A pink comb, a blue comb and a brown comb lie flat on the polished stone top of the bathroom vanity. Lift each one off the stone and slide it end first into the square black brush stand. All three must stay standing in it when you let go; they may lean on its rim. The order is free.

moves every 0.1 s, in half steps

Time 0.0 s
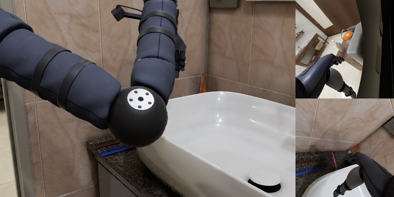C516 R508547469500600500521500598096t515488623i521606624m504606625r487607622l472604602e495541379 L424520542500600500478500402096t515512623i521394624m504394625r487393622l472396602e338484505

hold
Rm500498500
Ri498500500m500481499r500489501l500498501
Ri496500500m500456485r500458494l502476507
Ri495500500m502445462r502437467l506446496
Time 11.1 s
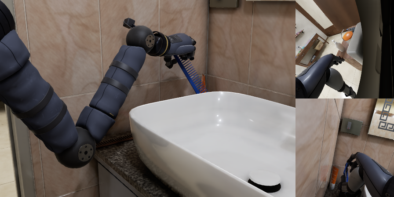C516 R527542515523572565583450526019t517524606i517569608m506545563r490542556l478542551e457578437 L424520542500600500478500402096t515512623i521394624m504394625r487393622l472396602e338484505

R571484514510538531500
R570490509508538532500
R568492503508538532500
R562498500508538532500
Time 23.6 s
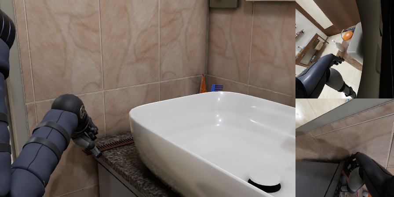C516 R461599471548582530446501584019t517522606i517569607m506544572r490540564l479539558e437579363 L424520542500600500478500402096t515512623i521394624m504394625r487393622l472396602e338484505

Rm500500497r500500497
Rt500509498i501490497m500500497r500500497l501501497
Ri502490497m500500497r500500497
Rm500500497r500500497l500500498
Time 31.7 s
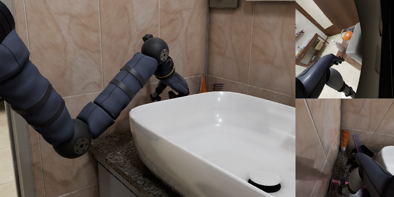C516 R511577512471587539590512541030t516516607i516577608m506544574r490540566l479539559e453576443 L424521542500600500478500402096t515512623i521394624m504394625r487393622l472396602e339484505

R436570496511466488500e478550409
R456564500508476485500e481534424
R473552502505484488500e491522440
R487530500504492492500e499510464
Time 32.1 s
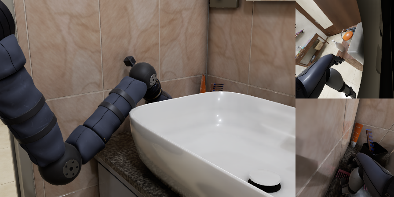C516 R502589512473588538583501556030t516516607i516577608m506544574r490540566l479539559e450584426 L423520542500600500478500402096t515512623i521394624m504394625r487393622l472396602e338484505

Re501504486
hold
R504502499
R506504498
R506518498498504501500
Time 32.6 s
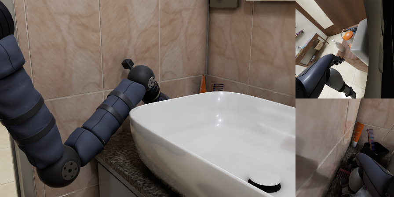C516 R501589512474588539583499556030t516516607i516577608m506544574r490540566l479539559e450585424 L423520542500600500478500402096t515512623i521394624m504394625r487393622l472396602e339484505

R507534499 L503500500
R506538501500504500500
R504534499e499504483
R504528499501502502500e504502483
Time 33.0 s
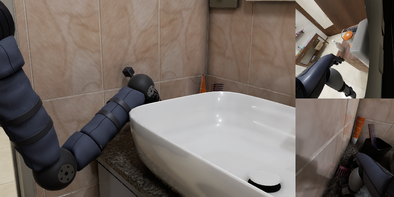C516 R502596513475589539584500554030t516516607i516577608m506544574r490540566l479539559e448586422 L423521542500600500478500402096t515512623i521394624m504394625r487393622l472396602e338484505

R505524496
R506516495
R506510495
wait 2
R508508494t500505500i500495500
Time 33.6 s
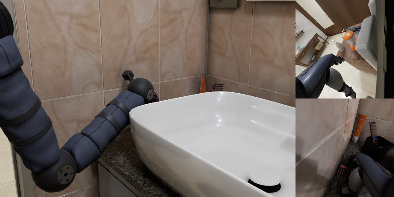C516 R502598513475588540584500554029t516517607i516577608m506544574r490540566l479539559e448586421 L423521542500600500478500402096t515512623i521394624m504394625r487393622l472396602e338484505

R508506494
R507504496i500495500
Rt500503500i501495500
R509504495i501495500
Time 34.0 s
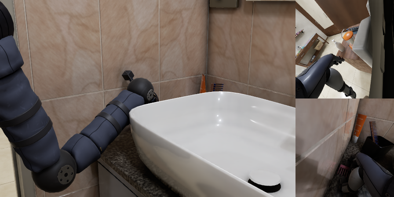C516 R501598513475588540584500554022t517521607i517571608m506544574r490540566l479539559e448586421 L423521542500600500478500402096t515512623i521394624m504394625r487393622l472396602e339484505

R509504495t500502500i500501500
Rt500499500i499500500 L506500498
Rt499500499i500497499m500500499
Rt500502499i501494499m500500497r500500497l501500498
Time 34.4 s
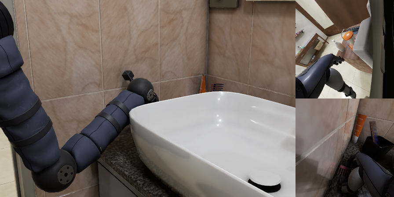C516 R502598513475588540584500554021t517521606i517570608m506544574r490540566l479539559e448586421 L423520542500600500478500402096t515512623i521394624m504394625r487393622l472396602e339484505

hold
R508504494t500502500i500497500m500500497r500500497l501500497
R497502487497498500500i500497499m500500497r500500497
R484500477496494498500m500500497l500501498
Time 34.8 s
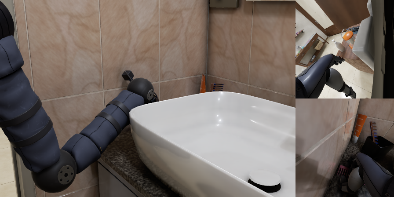C516 R501598512475589539584500555019t517522607i517569608m506544570r490540562l479539556e448586420 L423521542500600500478500402096t515512623i521394624m504394625r487393622l472396602e339484505

R468498464493488495500r499501498
R454496455491484492500
R445498450488476489500t499502499i501496499m500500499l500501499 L498496494
R442500449485468489500r500501499
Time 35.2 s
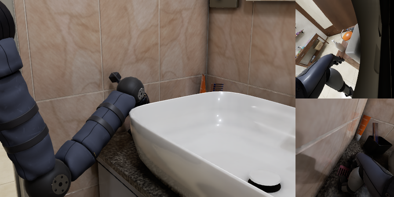C516 R492598503476592530577499564019t517522607i517569608m506544568r490541560l479540555e446588412 L424520541500600500478500402096t515512623i521394624m504394625r487393622l472396602e339484505

R445500452484462487500t500504498i501494498m500500498r500501498l500501498
R451500457486458486500
R458500459487458485500m500501498
R465500461487460482500r500500499
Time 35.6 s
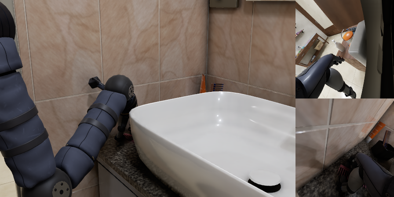C516 R481598493480597513554500584019t518523607i517569608m506544566r490542558l478541553e450587401 L423520542500600500478500402096t515512623i521394624m504394625r487393622l472396602e338484505

R469500463489460481500t499502499i501495499
R472500463491460479500i501494498
R475500466491462476500
R473500468492464475500t499503498
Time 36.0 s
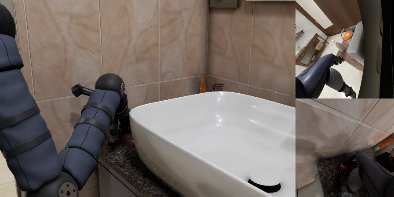C516 R476598485495600502528500596020t517523607i517569608m506545565r490542558l478541553e455584391 L424521542500600500478500402096t515512623i521394624m504394625r487393622l472396602e338484505

R474500469494464474500
R476500471495464473500t499501499i500496499m500499501r500500501
R476500471500464472500m500499502l501499501
R474500472501464470500r500500502
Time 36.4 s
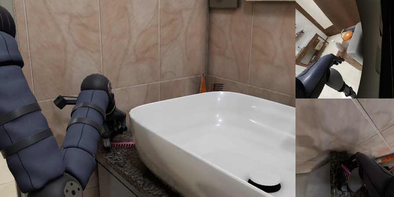C516 R471598478516599500501500600019t517522607i517569608m506544566r490542559l478541553e459580381 L424521542500600500478500402096t515512623i521394624m504394625r487393622l472396602e339484505

R474500475501466470500m500500502l500500501
R475502476504466471500
R475500476507466471500
R474500478508466472500
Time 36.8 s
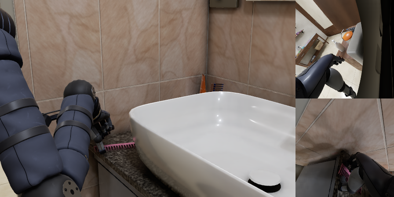C516 R466597474537592510475500597019t517522607i517569608m506544568r490542560l478541554e460574370 L424521542500600500478500402096t515512623i521394624m504394625r487393622l472396602e339484505

R475500482508468475500
R477502485509472480500e497474459
R483502488507478484500e495478465
R488500492505482488500e499482474
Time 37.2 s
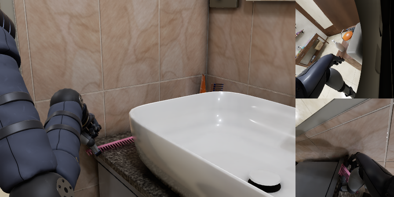C516 R462597471548584524455500589019t517522607i517568608m506544568r490542560l478541554e460568361 L424520542500600500478500402096t515512623i521394624m504394625r487393622l472396602e339484505

R493500495e503490487
R497502500502498499500
hold
R500500500
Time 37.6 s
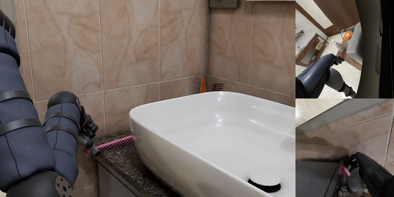C516 R461597471550582527451500587019t517522607i517568608m506544568r490542560l478541554e460567360 L424521542500600500478500402096t515512623i521394624m504394625r487393622l472396602e338484505

hold
R501500502i500499500
Rt500499500i500501500
R504502502t500497500i500502500
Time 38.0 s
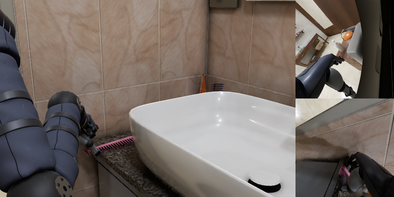C516 R461597471549583527451500587019t517522607i517568608m506544568r490542560l478541554e460567360 L424520542500600500478500402096t515512623i521394624m504394625r487393622l472396602e338484505

R504504502t500496500i500504500
R504506502t499495500i499505500
R503506500i499507499m500500503r500500502l500499502
R500504500m500500505r500498503l501499504
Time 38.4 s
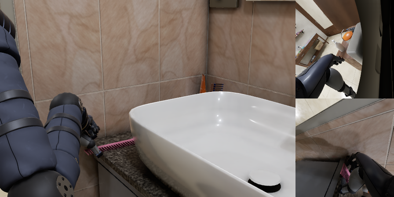C516 R462598471549583527451500587027t516517607i516574608m506544569r490542560l478540555e460567360 L424521542500600500478500402096t515512623i521394624m504394625r487393622l472396602e339484505

Rr500499504
Rt500501500m500500503r500499503l501499503
Rr500500502l500500502
R500500500t501504499i501496500m500500501r500500502
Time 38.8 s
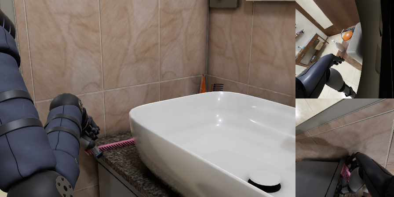C516 R462599471549583527451500587028t516517607i516577607m506544573r490540565l479539559e460567360 L424521542500600500478500402096t515512623i521394624m504394625r487393622l472396602e339484505

Rt501505499i500495500m500500501l500500501
R500502500t501505500i500495500
Ri501495500
Ri500495500
